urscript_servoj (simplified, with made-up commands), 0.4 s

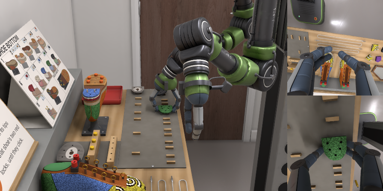R joints -35 -23 108 -27 -54 -135, 337 -93 19, 0 0 -100, -100 1 0, 55, tips 0 -37 146, 12 36 147, -12 34 147. L joints 41 -6 133 -30 -98 -141, 301 487 241, 0 0 -100, -4 100 0, 15, tips 0 17 146, 12 -16 146, -12 -16 146. Torso joints 780. Base. Camera 424 1307 710, 0 -91 -41, -100 1 -1
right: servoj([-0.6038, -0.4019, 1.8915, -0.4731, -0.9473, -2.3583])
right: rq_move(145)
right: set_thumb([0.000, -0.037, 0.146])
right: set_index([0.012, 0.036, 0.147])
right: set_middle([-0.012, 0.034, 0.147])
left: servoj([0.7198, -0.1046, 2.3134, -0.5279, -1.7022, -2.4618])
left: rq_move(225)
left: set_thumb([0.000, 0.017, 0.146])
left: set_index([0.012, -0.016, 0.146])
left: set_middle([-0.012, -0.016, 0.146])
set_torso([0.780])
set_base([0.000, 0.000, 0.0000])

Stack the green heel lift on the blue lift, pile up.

right: servoj([-0.6086, -0.3966, 1.9867, -0.4467, -1.0395, -2.4065])
right: rq_move(177)
right: set_thumb([0.000, -0.031, 0.145])
right: set_index([0.012, 0.032, 0.146])
right: set_middle([-0.012, 0.031, 0.146])
left: rq_move(223)
left: set_thumb([0.000, 0.016, 0.146])
left: set_middle([-0.012, -0.015, 0.146])
